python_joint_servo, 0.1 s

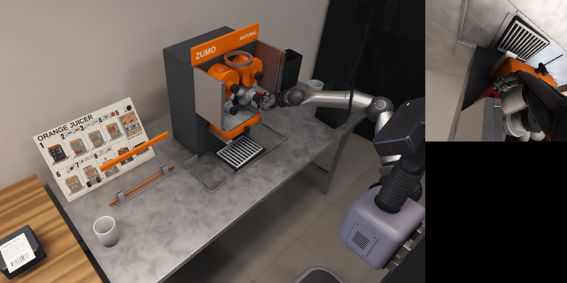R joints 128 33 45 78 91 26 78, 719 -170 979, 98 -18 -2, 7 50 -86, 21, tips 13 22 104, 20 55 105, 6 55 105, -9 36 47. Torso joints 606. Base. Camera -65 712 1775, 58 -45 -68, -61 -79 0
arm.servo_j([2.241, 0.575, 0.786, 1.363, 1.584, 0.462, 1.370])
arm.gripper.move(0.021)
arm.move_thumb(0.013, 0.022, 0.104)
arm.move_index(0.020, 0.055, 0.105)
arm.move_middle(0.006, 0.055, 0.105)
arm.move_ring(-0.009, 0.036, 0.047)
torso.move(0.606)
base.move(0.000, 0.000, 0.000)

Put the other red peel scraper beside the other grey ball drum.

arm.servo_j([2.213, 0.559, 0.805, 1.315, 1.616, 0.465, 1.327])
arm.gripper.move(0.006)
arm.move_thumb(0.014, 0.043, 0.097)
arm.move_index(0.019, 0.044, 0.102)
arm.move_middle(0.005, 0.044, 0.101)
